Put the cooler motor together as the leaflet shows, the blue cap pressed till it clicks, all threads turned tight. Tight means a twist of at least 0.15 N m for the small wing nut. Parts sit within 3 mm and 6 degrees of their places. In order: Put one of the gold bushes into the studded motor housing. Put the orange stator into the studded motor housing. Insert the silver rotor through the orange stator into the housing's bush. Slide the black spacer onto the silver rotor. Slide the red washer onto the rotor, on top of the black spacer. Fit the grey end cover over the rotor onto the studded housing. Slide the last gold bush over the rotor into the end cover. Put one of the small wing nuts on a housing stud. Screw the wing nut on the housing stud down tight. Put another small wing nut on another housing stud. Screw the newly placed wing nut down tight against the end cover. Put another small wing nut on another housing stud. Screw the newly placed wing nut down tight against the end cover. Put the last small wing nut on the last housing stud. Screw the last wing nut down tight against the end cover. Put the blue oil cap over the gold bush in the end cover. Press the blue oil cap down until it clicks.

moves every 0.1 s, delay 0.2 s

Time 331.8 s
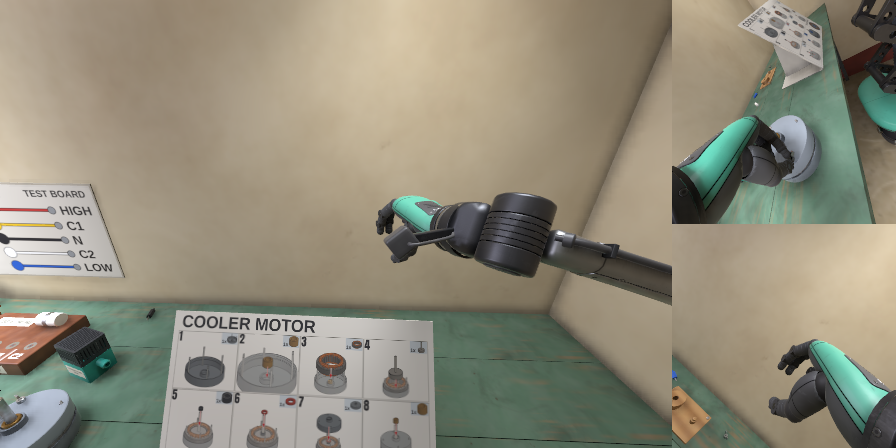C522 R524551348485582555479443579043t515518624i524575625m506575625r490540566l479539559e614546270 L350618307512599510412515454000t515461624i516445624m507456569r490459561l479460555e375569235

L501500500499490499500t500500499i500500499
L500500500500495500500t500504500i499495500m500500502r500500502l500500502
Lt500508501i499491501r500501504
Lt500509501i499491502r500501504
Li499494501m500500502l500500502
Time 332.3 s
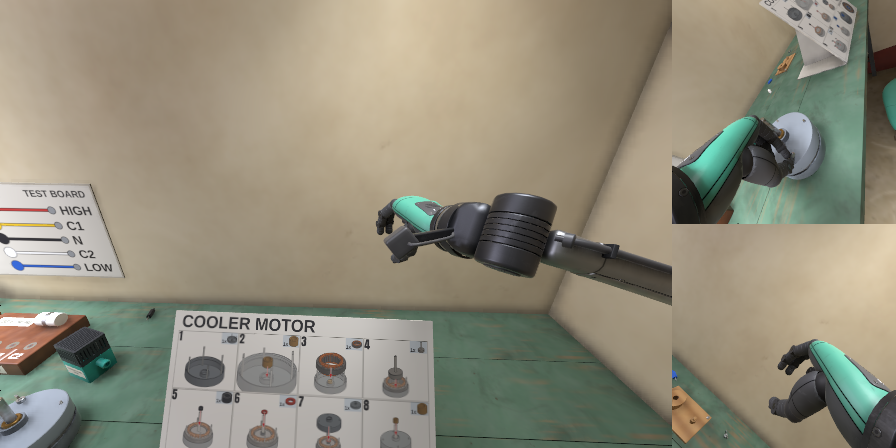C522 R524551348485582555479443579043t515518624i524575625m506575625r490540566l479539559e614546270 L350618307512599510423515438000t515463624i516444624m507456570r490459562l478460556e374568226

Lm500500502
hold
Lm500500502l501501501
L500497500
L500493499
L498488499
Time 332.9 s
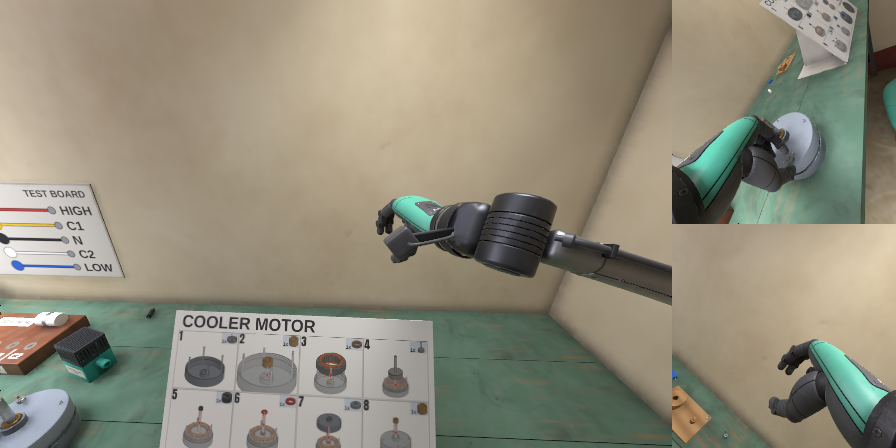C522 R524551348485582555479443579043t515518624i524575625m506575625r490540566l479539559e614546270 L350618307512599510423515438009t515470624i515436625m507456574r490460566l479461559e374568226

L496484500
L495483502
L495484502
L497489501
hold
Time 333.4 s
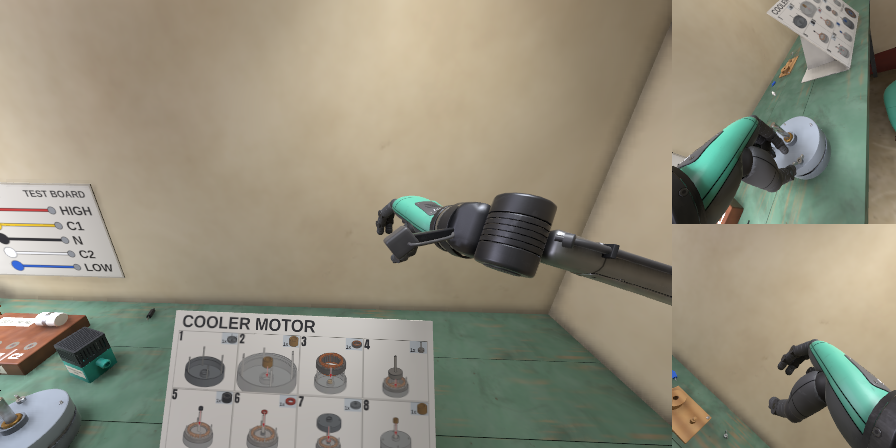C522 R524551348485582555479443579043t515518624i524575625m506575625r490540566l479539559e614546270 L348611308512599510423516438010t515470624i515436625m507456574r490460566l479461559e373566226

hold
L500499500
L500494501
L500488500
L500481500500496499500
L500478500499492499500
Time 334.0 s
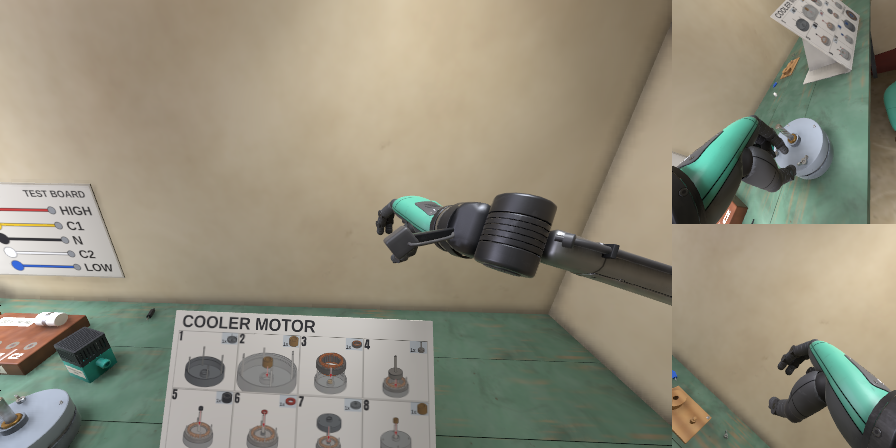C522 R524551348485582555479443579043t515518624i524575625m506575625r490540566l479539559e614546270 L347608308512599510423515438010t515470624i515436625m507456574r490460566l479461559e373565227

L501483500498487499500
L501490499498483498500e501504480
L502496499498478498500
L500499499497473498500
L500499498497471497500
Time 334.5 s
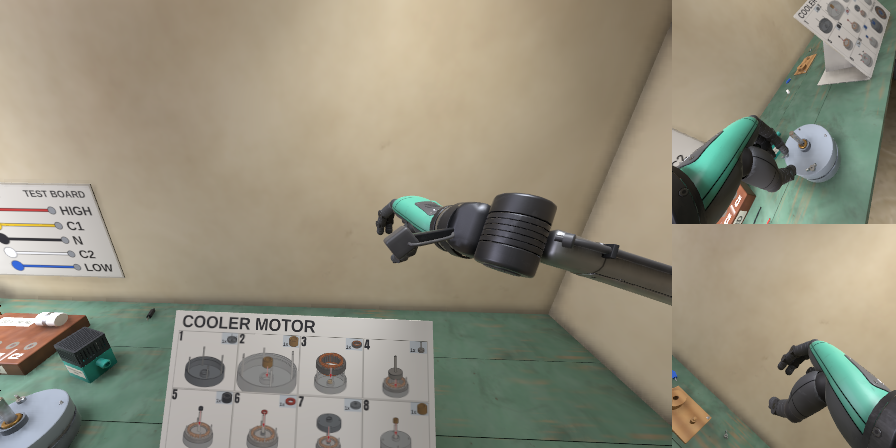C522 R524551348485582555479443579043t515518624i524575625m506575625r490540566l479539559e614546270 L348600308512599510436515425010t515470624i515436625m507456574r490460566l479461559e372562220

L500498498497470497500
L501499498496470497500
L501500499496470497500
L501500499497470497500
L501499499497470497500
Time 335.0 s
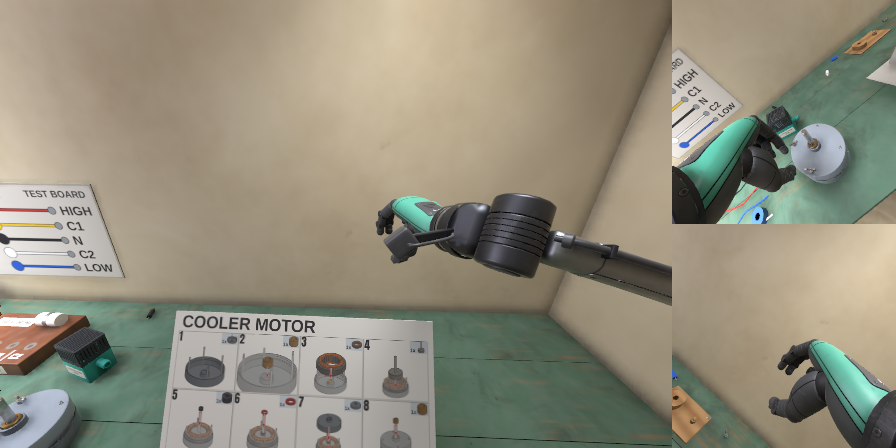C522 R524551348485582555479443579043t515518624i524575625m506575625r490540566l479539559e614546270 L348600307512599510484512402010t515470624i515436625m507456574r490460566l479461559e376572208

L501499499497470497500
L501500499496470497500
L501500499496469497500
L501500499496470497500e497494499
L501500499497470497500
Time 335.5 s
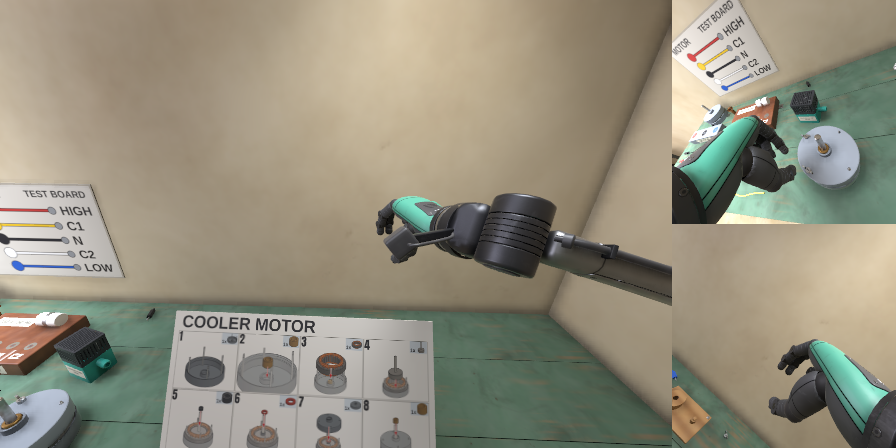C522 R524551348485582555479443579043t515518624i524575625m506575625r490540566l479539559e614546270 L348599306512599510539505408010t515470624i515436625m507456574r490460566l479461559e379575202

L501500499496470497500
L501499499496470497500
L501499499496470497500
L501500499496469497500e490481515
L501500499496469497500
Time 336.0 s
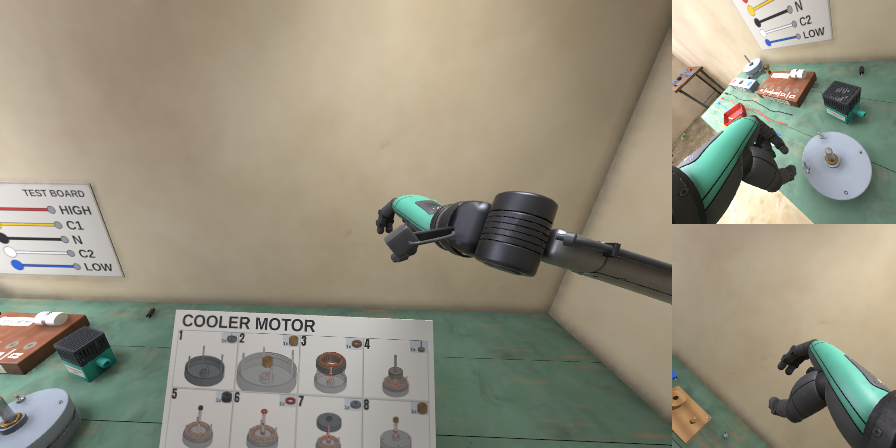C522 R524550348485582555479443579043t515518624i524575625m506575625r490540566l479539559e614546270 L348599305512599510582496443010t515470624i515436625m507456574r490460566l479461559e377571204

L500500498496471497500
L500499499497473497500e491472518
L500499499497477498500
L501500499498484499500
L500500499499491499500
